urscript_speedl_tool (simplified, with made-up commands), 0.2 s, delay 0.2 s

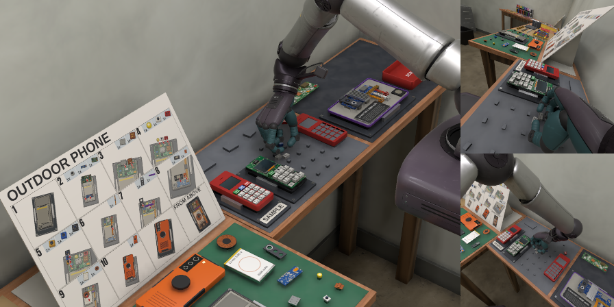R 108 1052 1481, 23 94 -24, -71 0 -70, 8, tips 18 31 107, 18 63 108, 6 44 71, -10 41 62, -22 40 56. Base. Camera 1071, -1 58 81, 100 2 0

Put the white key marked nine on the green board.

speedl(in_tool([-0.004, 0.000, 0.040, 0.00, -0.29, 0.01]), a=5)
rq_move(235)
set_thumb([0.000, 0.000, 0.000])
set_index([0.000, 0.000, 0.000])
set_middle([0.000, 0.000, 0.000])
set_ring([0.000, 0.000, 0.006])
set_little([0.000, 0.000, 0.000])
set_base([0.000, 0.000, 0.00])
